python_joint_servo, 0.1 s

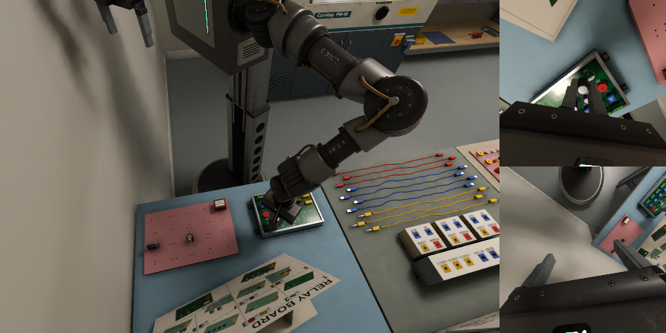R joints 161 -12 -126 107 -14 52 -156, 355 61 513, 0 0 -100, -34 94 0, 110. L joints 57 89 -104 113 -45 -17 -62, 242 549 74, 0 0 -100, 19 -98 0, 20. Torso joints 922. Camera 560 717 813, -43 -42 -80, -74 67 5
right.servo_j([2.806, -0.211, -2.200, 1.861, -0.244, 0.900, -2.731])
right.gripper.move(0.110)
left.servo_j([0.999, 1.552, -1.823, 1.977, -0.791, -0.305, -1.076])
left.gripper.move(0.020)
torso.move(0.922)

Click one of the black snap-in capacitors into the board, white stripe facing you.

left.servo_j([0.965, 1.589, -1.830, 1.989, -0.747, -0.306, -1.412])
left.gripper.move(0.000)
